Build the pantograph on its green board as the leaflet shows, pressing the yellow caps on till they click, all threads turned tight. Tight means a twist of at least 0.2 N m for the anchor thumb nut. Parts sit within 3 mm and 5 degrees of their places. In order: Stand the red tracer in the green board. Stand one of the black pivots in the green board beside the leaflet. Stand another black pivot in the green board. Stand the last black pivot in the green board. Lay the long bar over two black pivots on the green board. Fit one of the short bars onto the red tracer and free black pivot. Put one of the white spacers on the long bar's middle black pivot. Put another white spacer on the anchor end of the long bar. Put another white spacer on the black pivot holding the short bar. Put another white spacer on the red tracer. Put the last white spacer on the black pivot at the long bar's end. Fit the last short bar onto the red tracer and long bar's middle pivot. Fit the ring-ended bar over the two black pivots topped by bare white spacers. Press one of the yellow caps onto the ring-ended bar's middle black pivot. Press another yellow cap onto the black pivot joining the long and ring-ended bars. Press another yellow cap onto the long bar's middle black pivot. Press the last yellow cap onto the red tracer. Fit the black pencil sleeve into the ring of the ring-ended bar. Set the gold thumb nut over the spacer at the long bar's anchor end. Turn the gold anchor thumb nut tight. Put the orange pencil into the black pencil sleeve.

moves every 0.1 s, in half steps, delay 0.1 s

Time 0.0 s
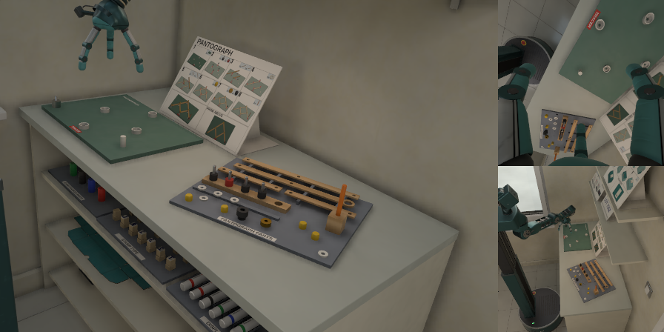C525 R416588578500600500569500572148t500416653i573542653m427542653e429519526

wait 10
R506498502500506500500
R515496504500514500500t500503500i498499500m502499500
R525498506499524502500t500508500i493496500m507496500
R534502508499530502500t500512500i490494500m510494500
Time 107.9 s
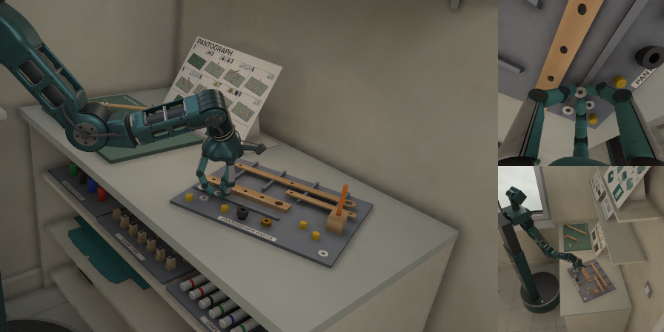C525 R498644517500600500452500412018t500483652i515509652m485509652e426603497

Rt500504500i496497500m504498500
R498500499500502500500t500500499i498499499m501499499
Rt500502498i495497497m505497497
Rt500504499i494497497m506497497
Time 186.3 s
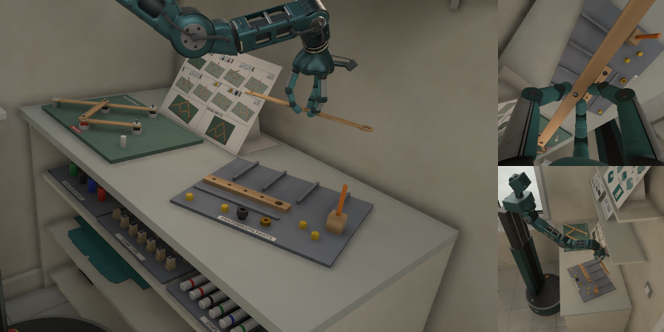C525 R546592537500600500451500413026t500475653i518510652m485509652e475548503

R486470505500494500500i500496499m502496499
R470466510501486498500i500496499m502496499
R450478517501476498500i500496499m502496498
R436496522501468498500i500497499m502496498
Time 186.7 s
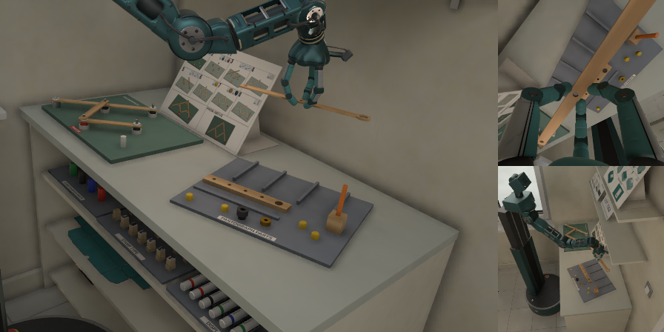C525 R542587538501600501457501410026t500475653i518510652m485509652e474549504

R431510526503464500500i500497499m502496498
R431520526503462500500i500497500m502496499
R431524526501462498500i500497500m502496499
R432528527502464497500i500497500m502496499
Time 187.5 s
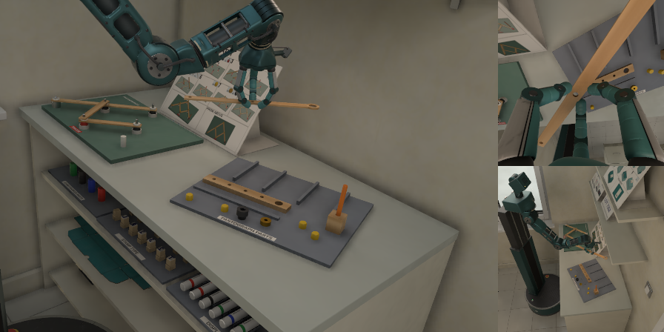C525 R512596550504600505512504401026t500475653i518510652m485509652e458565505

R443534530502464497500i500497499m502496499
R444534528502462497500i500497500m502496499
R447532528502462497500i500497500m502496499
R450532530501464498500i500497500m502496499
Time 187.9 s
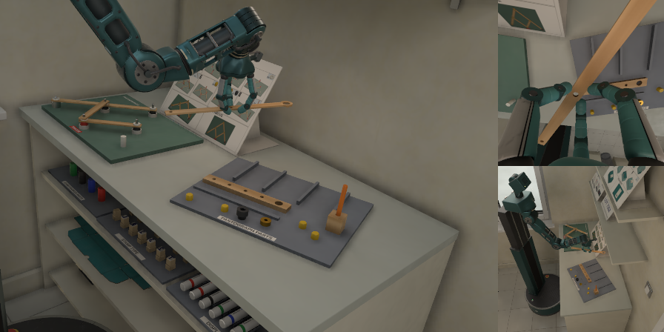C525 R498604557505600508543505410026t500475653i518510652m485509653e449570506

R453532530500464497500i500496499m502496498
R456530529501462496500i500496499m503496498
R457530530502462497500i500497499m502496498
R460530530502464497500i500497500m502496499
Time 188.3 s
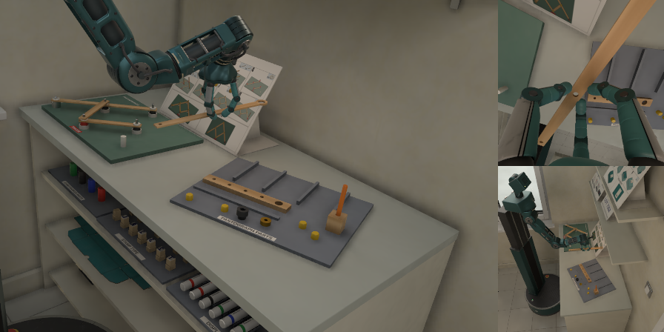C525 R490610563505599509564504423026t500475653i518510652m485509652e445571508

R463528530501464496500i500497500m502496499
R464526531501464496500i500497500m502496499
R469526532501462496500i500496499m502496498
R472524531501462496500i500496499m502496498
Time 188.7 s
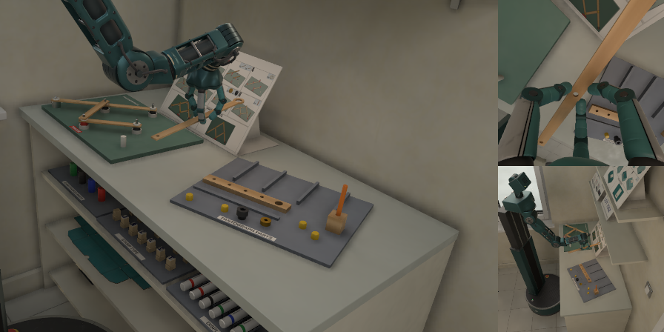C525 R481617570506599512585501447026t500475653i518510652m485509652e442571512

R473522530501464496500i500496499m502496498
R474522531501464496500i500497499m502496498
R476520529502464494500i500497499m502496499
R477520530502464494500i500497499m502496499
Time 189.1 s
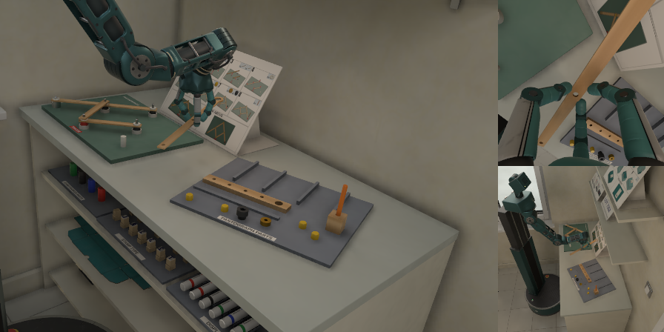C525 R476622576506599514595499469026t500475653i518510652m485509652e442570516

R478518529499464494500i500497500m502496499
R480516527499462494500i500497500m502496499
R482516527501462496500i500497500m502496499
R482514527501464496500i500496499m502496498
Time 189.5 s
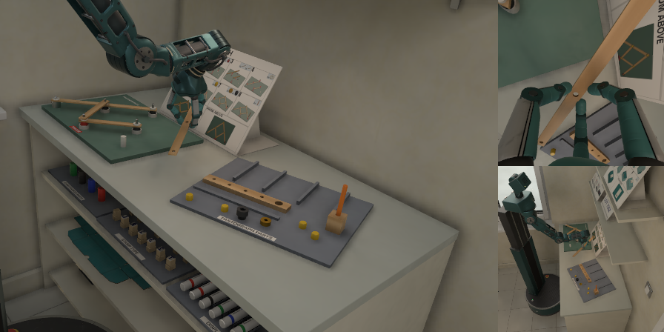C525 R471626583506599516600494497026t500475653i518510652m485509652e442567522

R482512527499464494500i500496499m503496498
R482512524500464493500i500497499m502496498
R485510524500464493500i500497500m502496499
R483508522499464494500i500497500m502496499
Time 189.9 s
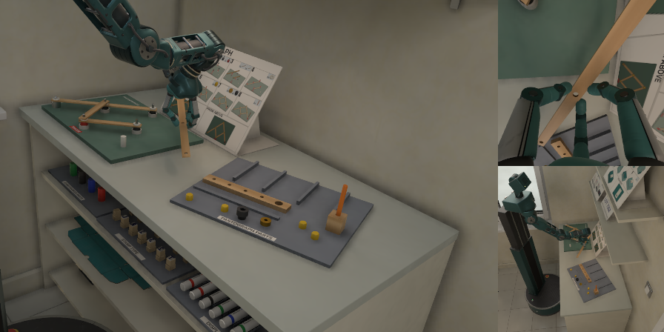C525 R467629588506598518597490524026t500475653i518510651m485509652e442563529

R484506521499464494500i500497500m502496499
R483506520499462494500i500496499m502496498
R484506518499462494500i500496499m502496498
R484504518498464493500i500496499m502496498
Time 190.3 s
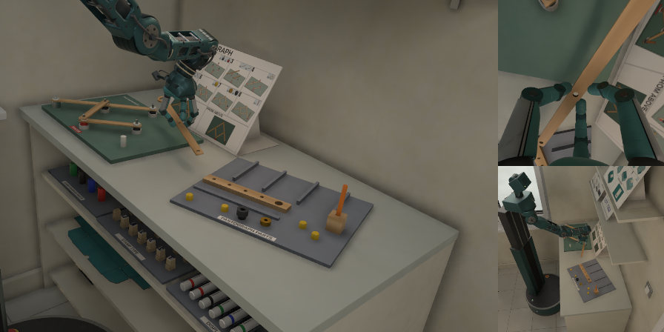C525 R464630593505598519585486550026t500475653i518510652m485509652e441558536

R482502517498464493500i500497499m502496499
R484500515499464494500i500497499m502496499
R483500512499464494500i500497500m502496499
R483498512498464493500i500497500m502496499
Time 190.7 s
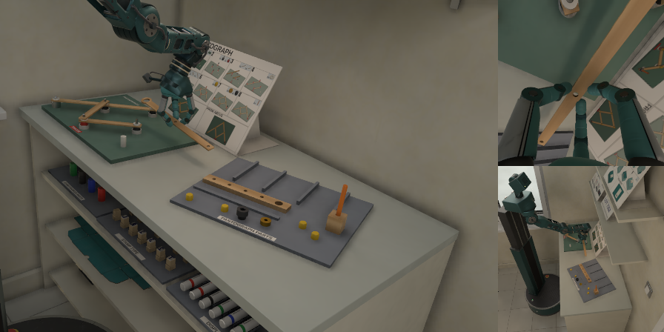C525 R460631596504598519568483572026t500475653i518510651m485509652e440553542

R483498510498464493500i500497499m502496498
R483496510498464493500i500496499m502496498
R481496508498464493500i500497499m502496498
R481496508498462493500i500497500m502496499
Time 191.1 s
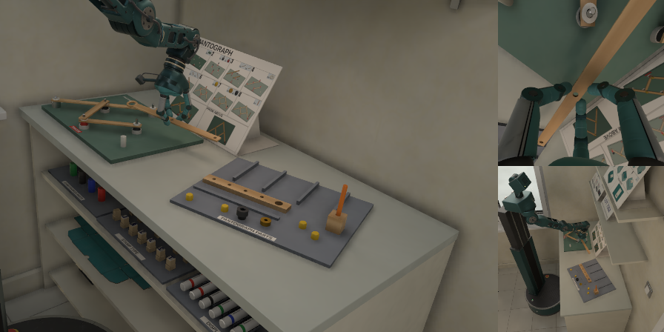C525 R456631599504598518545482588026t500475653i518510651m485509652e437550546

R482496507498464493500i500497500m502496499
R482494507498464493500i500497500m502496499
R481494506496464495500i500496499m502496498
R481494506496464495500i500496499m502496499
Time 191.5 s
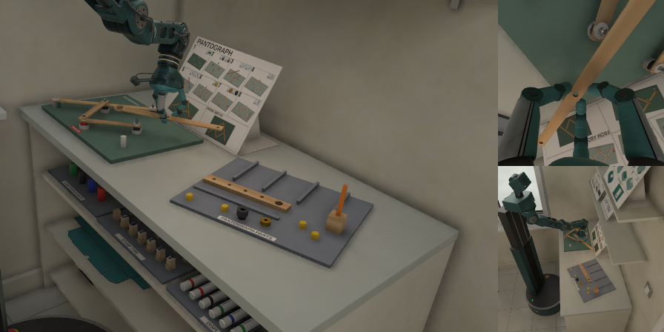C525 R452630600504598518518482597026t500475653i518510652m485509652e432550548

R481492506498464493500i500496499m502496499
R480494503496462495500i500497499m502496499
R480492503496462495500i500497499m502496498
R482492504496464495500i500497499m502496498
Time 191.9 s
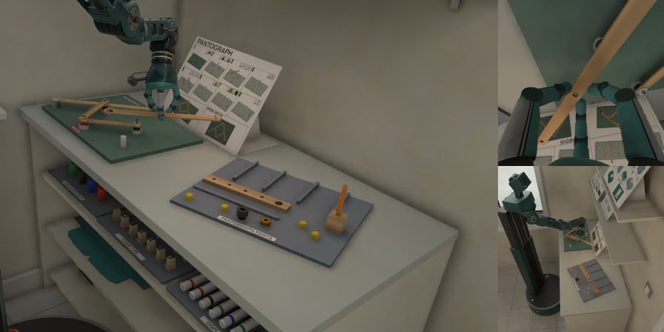C525 R448628601503599516489484598026t500475653i518510651m485509652e427552548

R480494503496464495500i500497500m502496499
R480492503496464495500i500497500m502496499
R480492503496464495500i500497500m502496499
R482494501495464496500i500496499m502496498
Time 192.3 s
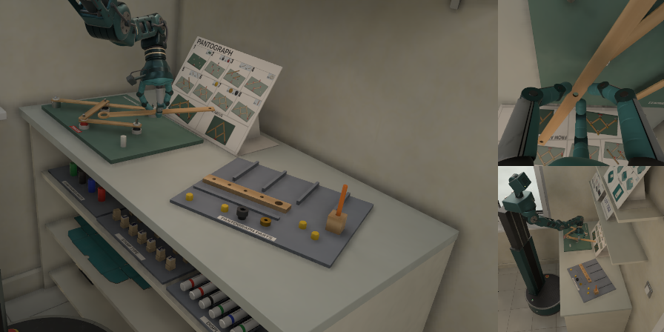C525 R444626602502599514462488592026t500475653i518510652m485509652e422555547

R479494502495462496500i500496499m502496498
R479494502495462496500i500497499m502496498
R479494502495464496500i500497500m502496499
R482492501497464498500i500497500m502496499
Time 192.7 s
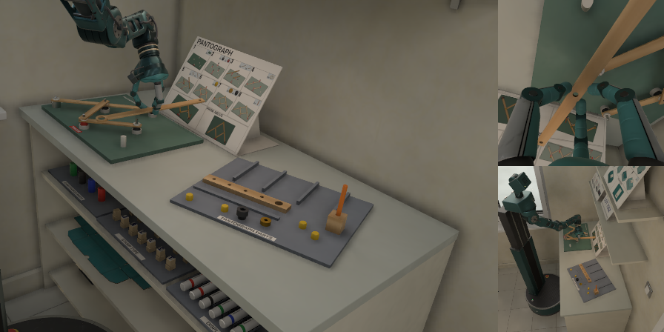C525 R439625602501599511437492578026t500475653i518510651m485509652e418557545

R480494500497464498500i500497500m502496499
R480496500495464496500i500496499m502496498
R479496502495464496500i500496499m502496498
R480500500494462498500i500496499m502496498
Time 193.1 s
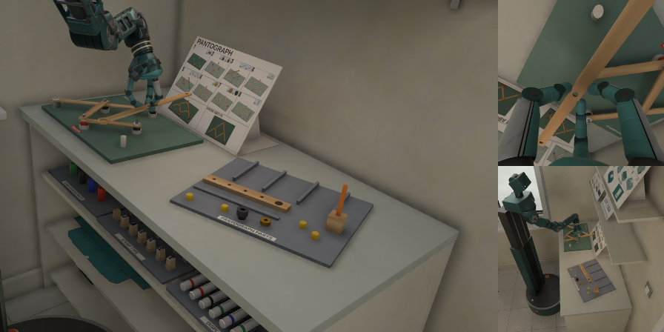C525 R434624602501600507417497555026t500475653i518510652m485509652e413561542

R478502499494462498500i500497499m502496499
R480502500496464499500i500497499m502496499
R480506500496464499500i500497500m502496499
R480512500496466499500i500497500m502496499
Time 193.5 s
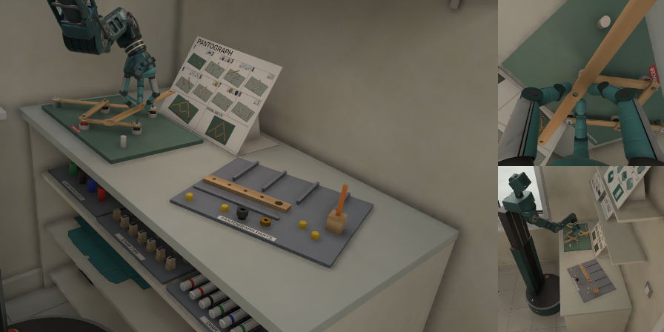C525 R430624602500600504406499533026t500475653i518510651m485509652e411563540

R483518500494470501500i500497500m502496499
R486522499496476502500i500496499m502496498
R491524498497484500500i500496499m502496498
R496522499i500496499m502496498
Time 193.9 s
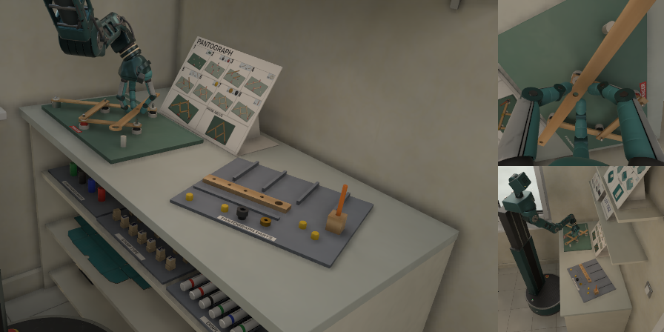C525 R427629602500600500401500512026t500475653i518510652m485509652e409564539

R499514502500498500500i500497500m502496499
R500506500i500497500m502496499
Ri500497499m502496499
Ri500496499m502496499
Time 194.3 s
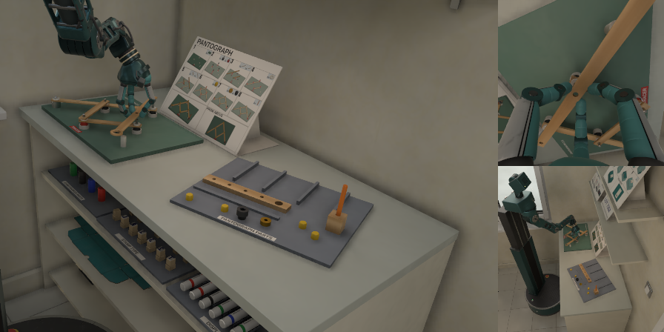C525 R426631602500600500401500510026t500475653i518510652m485509652e409564539

R500500500i500496499m502496499
Ri500497500m502496499
Ri500497499m502496498
Ri500497499m502496498
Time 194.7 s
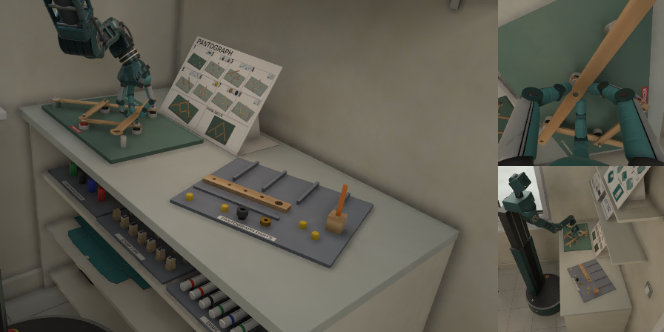C525 R426631602500600500401500510026t500475653i518510652m485509653e409564539

R500502500i500497499m502496498
R500506500i500497500m502496499
R500510500500498500500i500497500m502496499
R500512500i500497500m502496499
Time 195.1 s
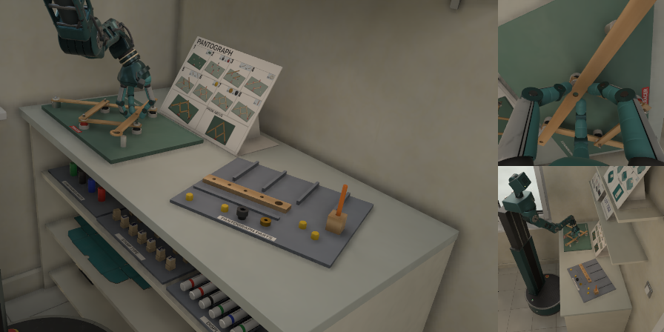C525 R426632602500600500401500510026t500475653i518510652m485509652e409564539

R500512500i500496499m502496498
R501510498i500496499m502496498
R500506500i500496499m502496498
R500504500500498500500i500497500m502496499
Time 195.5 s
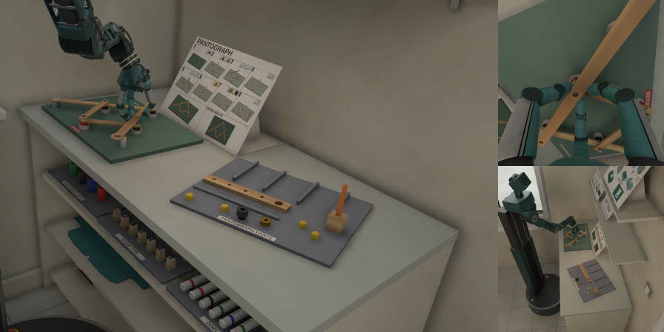C525 R427635602500600500400500510026t500475653i518510651m485509652e409563539

R500504500500500500500i500497500m502496499
R501504498500504500500i500497500m502496499
R502504501i500496499m502496499
R500504500500500500500i500496499m502496499
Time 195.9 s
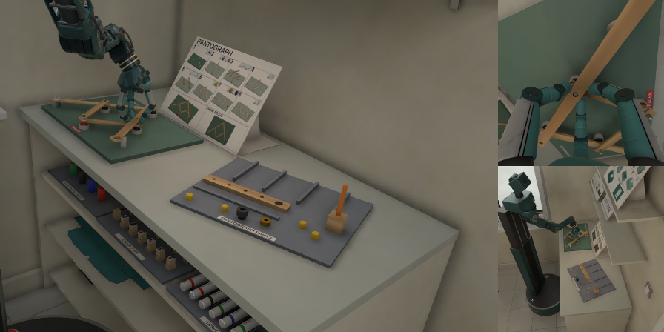C525 R427636602500600500401500511026t500475653i518510652m485509652e409563540

R500508500500498500500i500496499m502496498
R500510500i500497499m502496498
R500506500i500497499m502496498
Ri500497500m502496499
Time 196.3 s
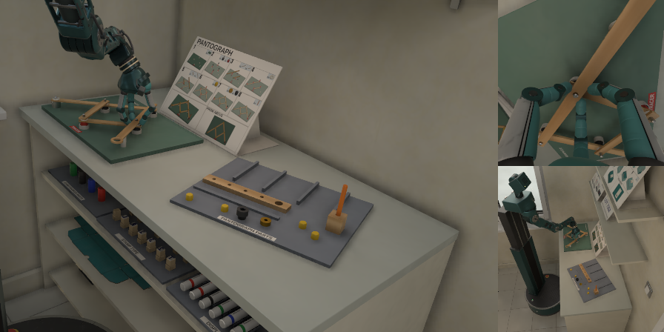C525 R427637602500600500400500510026t500475653i518510651m485509652e409563540

Ri500497500m502496499
Ri500497500m502496499
Rt500505498i500497499m502497499
Rt500502499i500499499m501499499
